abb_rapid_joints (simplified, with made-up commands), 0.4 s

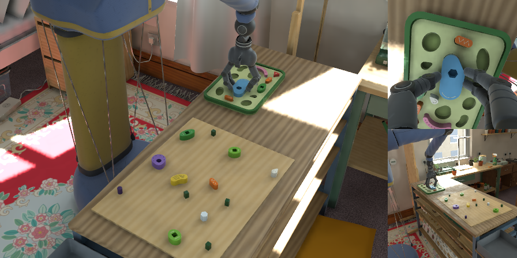R joints 102 1 -123 110 -55 1 0, 572 134 39, -1 1 -100, -96 -27 0, 48, tips 0 -36 176, 15 34 178, -15 35 178. Torso joints 790. Base. Camera 1455 -1329 1185, -47 62 -63, 79 61 1
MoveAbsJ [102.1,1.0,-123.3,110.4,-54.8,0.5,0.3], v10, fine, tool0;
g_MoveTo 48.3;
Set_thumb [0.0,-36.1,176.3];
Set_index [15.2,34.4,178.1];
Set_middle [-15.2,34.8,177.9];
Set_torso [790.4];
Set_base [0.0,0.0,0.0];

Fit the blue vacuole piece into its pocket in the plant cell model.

MoveAbsJ [101.9,1.1,-123.4,110.3,-54.7,0.3,0.2], v10, fine, tool0;
g_MoveTo 33.2;
Set_thumb [0.0,-27.5,174.4];
Set_index [15.2,27.9,177.0];
Set_middle [-15.2,28.4,176.8];
